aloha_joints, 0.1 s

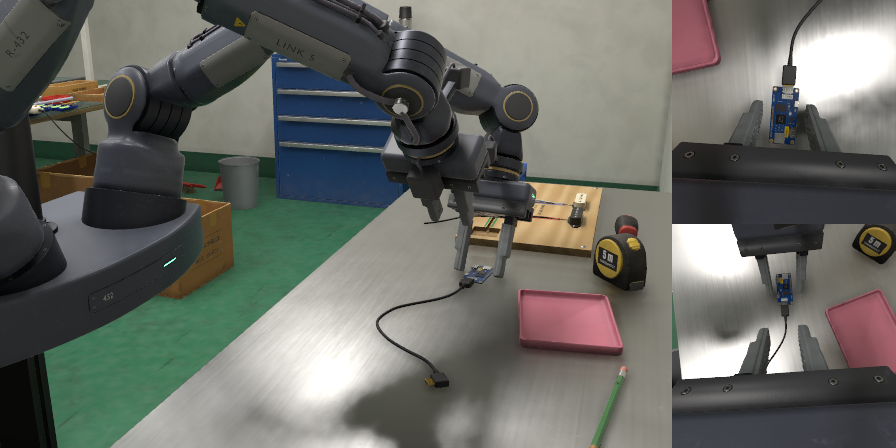R joints -21 54 -7 68 25 51 100, 594 68 923, 8 59 -80, 99 -14 0, 31. L joints -13 66 -45 58 47 75 54, 612 179 815, -6 -42 -91, -99 14 0, 46. Torso joints 463. Camera 782 -786 1179, -35 89 -30, 93 37 -1
[-0.227, 1.161, -0.791, 1.019, 0.813, 1.313, 0.949, 0.42, -0.365, 0.935, -0.118, 1.195, 0.444, 0.890, 1.738, 0.28, 0.463]

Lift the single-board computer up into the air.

[-0.226, 1.164, -0.789, 1.021, 0.813, 1.309, 0.947, 0.05, -0.365, 0.936, -0.118, 1.193, 0.444, 0.891, 1.739, 0.28, 0.463]
